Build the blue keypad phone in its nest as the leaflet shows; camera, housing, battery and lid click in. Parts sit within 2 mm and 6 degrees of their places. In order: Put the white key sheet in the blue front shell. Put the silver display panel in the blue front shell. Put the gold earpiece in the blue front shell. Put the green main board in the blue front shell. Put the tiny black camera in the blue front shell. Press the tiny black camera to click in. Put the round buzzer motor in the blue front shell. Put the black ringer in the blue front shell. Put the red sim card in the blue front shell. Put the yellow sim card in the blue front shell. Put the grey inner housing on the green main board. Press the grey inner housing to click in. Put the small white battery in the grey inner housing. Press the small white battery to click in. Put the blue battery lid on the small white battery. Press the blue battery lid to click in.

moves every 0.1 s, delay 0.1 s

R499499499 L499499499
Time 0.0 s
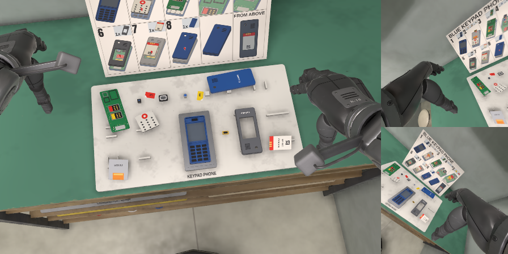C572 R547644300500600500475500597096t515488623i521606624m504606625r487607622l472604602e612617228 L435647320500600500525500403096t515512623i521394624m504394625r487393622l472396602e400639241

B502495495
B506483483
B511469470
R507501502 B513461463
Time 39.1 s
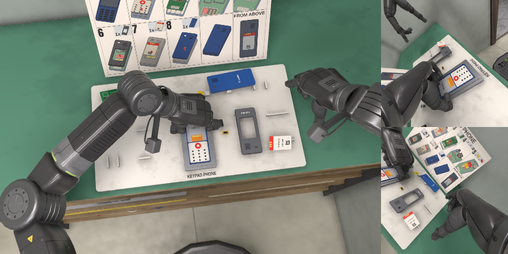C572 R559690324500600500453500588073t515488623i516604624m505547590r489544592l477550599e636665265 L501717317504600494400503491030t516484607i516422608m506457574r490460566l478461559e421686268

Rm500497492r501499488l500497472
Rm500500494r500500498l500500492
R498499499t500502501i500493502m500500496r500500497l500501496
R495503498500501500500t500508501i500488501 L499496498
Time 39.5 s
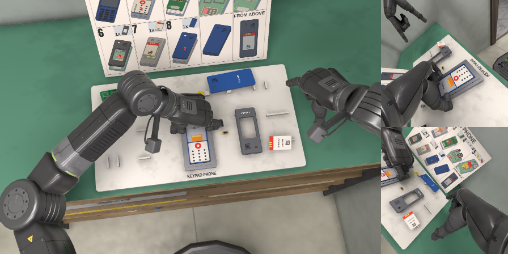C572 R559690324500600500453500588071t515488623i515605624m506543575r490540569l479538562e636665265 L501717317504600494400503491030t516484607i516422608m506457574r490460566l478461559e421686268

R491507497500502500500t500512501i500485498 L498492499
R489509497500503501500t500513501i500489494 L492487500501499500500
R488509497500504501500i500489487 L484483502501497500500
R485510496500505501500i501489485 L470479505501494500500
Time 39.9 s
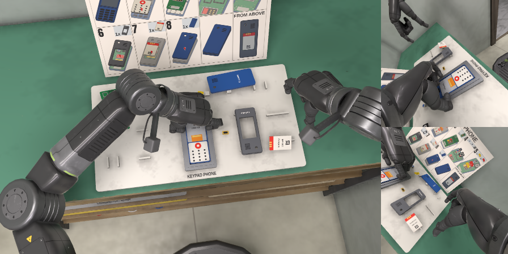C572 R556693324499600500456500590048t515502627i515586621m506543574r490540567l478539560e634665267 L499713317504600495401503490030t516484607i516422608m506457574r490460566l478461559e420684267

R481511496500505501500t500501497i501490489 L456477509502491501500
R479512496500506501500t500505493i501490496 L445479511502489502500e473486482
R478512495500507501500t500511485i501490499 L439480512502487502500e472486480
R477512495500507501500t500511484i501488500 L440483512502488502500e476489481
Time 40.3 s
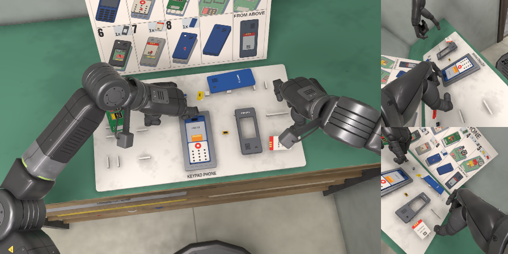C572 R548698322498600500464500593035t516508621i517572608m506543574r490540567l478539560e630666272 L481705321502600498403502477030t516484607i516422608m506457574r490460566l478461559e409679260

R476513495499507501500t501509489i501495500 L445488511502489502500e480493483
R475513495499507502500t501509495i501495500 L456492509501491501500
R476513495500508502500t501510499 L468497506501493501500
R477512495500508502500t501510500i500497500 L484499502
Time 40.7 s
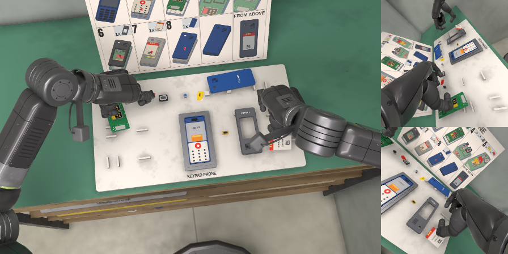C572 R538704320495600499474500596017t516521607i518563608m506543574r490540567l478539560e622668278 L459701326501600500407501463030t516484607i516422608m506457574r490460566l478461559e402677254

R478512495500507501500t501510500 L495499500
R478512495500507501500t500502498i501494497m500500499r500500499l501500499e478502515
R479512496500507502500t500498500i500499500m500501500l501500500e479502513
R482511496501506502500t500501500
